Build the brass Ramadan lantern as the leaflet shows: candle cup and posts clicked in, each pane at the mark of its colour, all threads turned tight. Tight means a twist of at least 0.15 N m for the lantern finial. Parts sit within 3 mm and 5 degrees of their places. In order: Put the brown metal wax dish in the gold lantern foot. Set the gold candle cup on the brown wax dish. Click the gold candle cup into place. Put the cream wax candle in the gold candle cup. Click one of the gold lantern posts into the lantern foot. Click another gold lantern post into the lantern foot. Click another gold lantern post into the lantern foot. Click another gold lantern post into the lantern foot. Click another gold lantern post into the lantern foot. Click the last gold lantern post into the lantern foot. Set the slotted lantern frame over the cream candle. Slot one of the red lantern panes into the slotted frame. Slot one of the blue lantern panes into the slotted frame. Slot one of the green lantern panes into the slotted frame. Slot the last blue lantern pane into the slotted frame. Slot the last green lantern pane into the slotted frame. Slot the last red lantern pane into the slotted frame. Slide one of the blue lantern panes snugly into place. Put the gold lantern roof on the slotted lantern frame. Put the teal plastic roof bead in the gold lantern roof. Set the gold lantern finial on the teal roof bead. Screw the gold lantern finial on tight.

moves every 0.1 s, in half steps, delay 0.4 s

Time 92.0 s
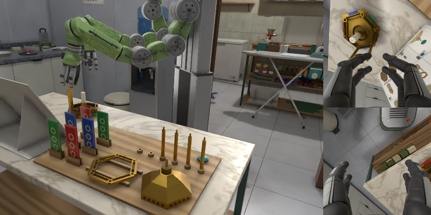C521 R394581633500600500543500410126t518426647i518574647m482574647r482426647e466544649 L403580524478597503497503400025t518520646i518479647m482480646r482520647e484552546

L586498427
L588498428
L588498428499500497500
L587498430497498497500
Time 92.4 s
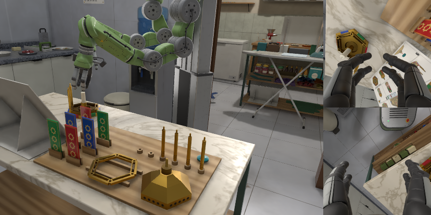C521 R394581633500600500543500410126t518426647i518574647m482574647r482426647e465544649 L421579508478598503498503400026t518521646i518479647m482480646r482520647e495553542

L587498430
L587498430
L587496430
L585496429499498497500
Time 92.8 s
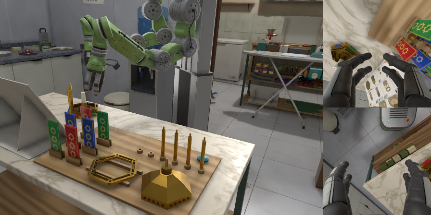C521 R394581633500600500543500410126t518426647i518574647m482574647r482426647e465544649 L438579493479598503499502400026t518521646i518479647m482480646r482520647e503552538

L585496429
L587496430499498497500
L586496431
L586496431497498497500
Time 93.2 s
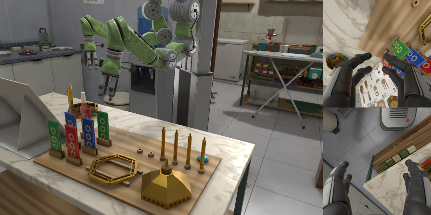C521 R394581633500600500543500410126t518426647i518574647m482574647r482426647e465544649 L456578478479598502500502400026t518521646i518479647m482480646r482520647e510550534

L584496431
L584496431
L584496431
L584496431496498498500
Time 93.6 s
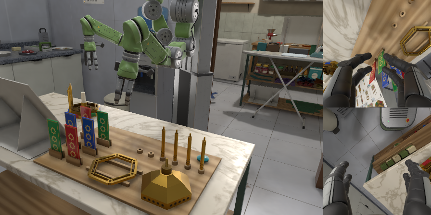C521 R394581633500600500543500410126t518426647i518574647m482574647r482426647e465544649 L474578463480598502501502400026t518521646i518479647m482480646r482520647e515546527

L581502434
L571512442
L547526465
L521532487
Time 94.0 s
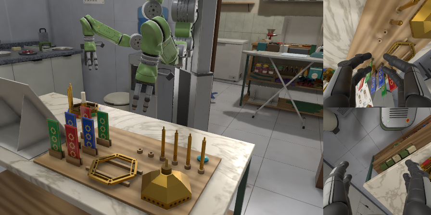C521 R394581633500600500543500410126t518426647i518574647m482574647r482426647e465544649 L491577448481598501502501400026t518521646i518479647m482480646r482520647e520542517

L504526500
L501514503
hold
hold
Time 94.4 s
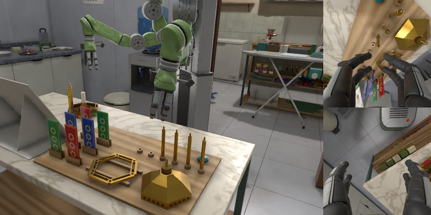C521 R395581633500600500543500410126t518426647i518574647m482574647r482426647e465544649 L504581438482598500502501400026t518521646i518479647m482480646r482520647e524542511

hold
hold
hold
L498498506
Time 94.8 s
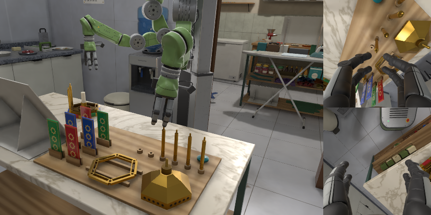C521 R394581633500600500543500410126t518426647i518574647m482574647r482426647e465544649 L504584438482598500502500400026t518521646i518479647m482480646r482520647e524544512

hold
hold
L501496503
hold
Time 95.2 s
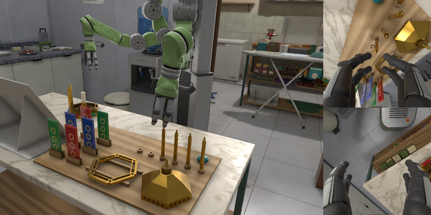C521 R395581633500600500543500410126t518426647i518574647m482574647r482426647e465544648 L504584438482598500502500400026t518521646i518479647m482480646r482520647e524544512

L501498503
L502508505
L502520505
L502546505
L501568503
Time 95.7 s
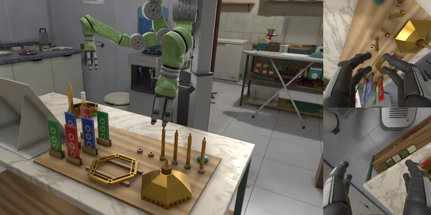C521 R394581633500600500543500410126t518426647i518574647m482574647r482426647e465544649 L504584438482598499502500400026t518521646i518479647m482480646r482520647e524544512

L501582503
L501580503
L501570503
L501556503498498499500
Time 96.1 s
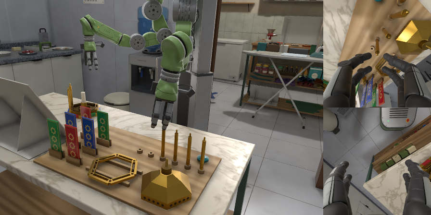C521 R394581633500600500543500410126t518426647i518574647m482574647r482426647e465544649 L504591439482598500502500400026t518521646i518479647m482480646r482520647e524549513

L500538504
L500522504
L501510503
hold
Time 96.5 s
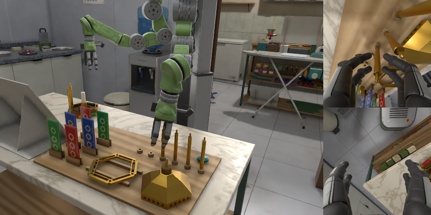C521 R394581633500600500543500410126t518426647i518574647m482574647r482426647e465544649 L504607438482598500503501400026t518521646i518479647m482480646r482520647e524555515

hold
Lt500498500i500503500m500502500r500496500
Lt500496500i500505500m500505500r500494500
Li500505500r500494500
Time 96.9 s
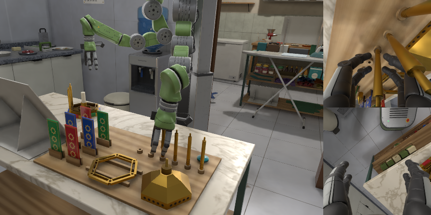C521 R394581633500600500543500410126t518426647i518574647m482574647r482426647e465544649 L504612438482598499503500400026t518521646i518479647m482480646r482520647e524556515

Lt500496500i500505500m500505500r500494499e499476497
Lt500496500i500505500m500505500r500494499e499476497
Lt500496500i500505500m500505500r500494500e499478497
Lt500496500i500505500m500505500e499482497
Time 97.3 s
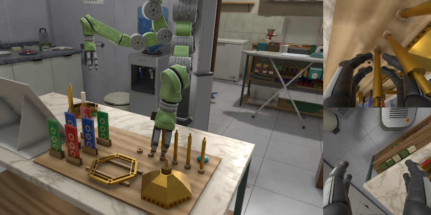C521 R394581633500600500543500410126t518426647i518574647m482574647r482426647e465544649 L504612438482598499503500400018t518517646i518483647m482483646r482515647e524556515

Lt500496500i500501500m500505500r500495500
Lt500501500m500505500r500495500
Lm500505500e499482497
Lt500493497i500511495m500508496r500492496
